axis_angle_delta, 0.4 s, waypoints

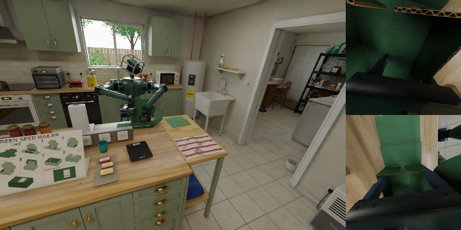R 445 -51 85, 7 -1 -100, -100 -5 -7, 102. L 494 47 17, -1 -24 -97, 100 -7 0, 74. Base. Camera 1848 -84 770, -86 30 -42, 30 95 6

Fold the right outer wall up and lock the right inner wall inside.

right position: 1.3 -0.5 -0.7; rotation: -0.09 0.02 -1.00 5.2; gripper: 10.2
left position: -0.1 0.1 -1.1; rotation: 0.10 -0.99 0.10 0.9
base: 0.0 0.0 0.0
